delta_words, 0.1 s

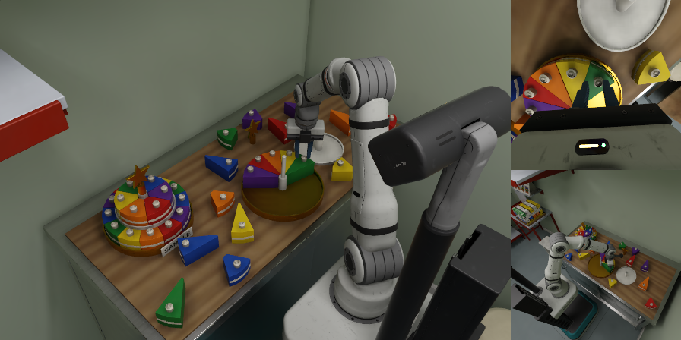R 152 941 1093, 0 100 0, 100 0 -6, 26. Base. Camera 1941, 0 68 73, 100 0 0

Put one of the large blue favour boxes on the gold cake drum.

R left 32 up 16 near 1 cw 2 open 9 B500500500
